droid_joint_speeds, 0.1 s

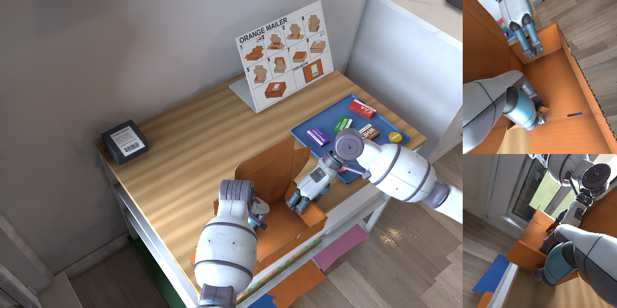R joints 47 29 -28 90 74 -81 -58, 672 -125 841, 2 9 -100, 9 99 9, 20, tips 22 39 151, 30 78 154, 6 81 152. L joints 70 29 -64 82 67 -75 -32, 716 73 821, -6 30 -95, -22 92 31, 0, tips 23 -41 153, 30 -60 153, 6 -59 151. Torso joints 518. Base. Camera 275 486 1996, 48 -37 -79, -60 -80 1

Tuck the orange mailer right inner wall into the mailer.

[-0.04, 0.01, 0.07, -0.04, 0.17, 0.01, -0.18, 0.96, 0.000, 0.000, 0.000, 0.000, 0.000, 0.000, 0.000, 0.000, 0.000, 0.00, 0.00, 0.00, 0.00, 0.00, 0.00, 0.00, 1.00, 0.000, 0.000, 0.000, 0.000, 0.000, 0.000, 0.000, 0.000, 0.000, 0.000, 0.000, 0.000, 0.00]
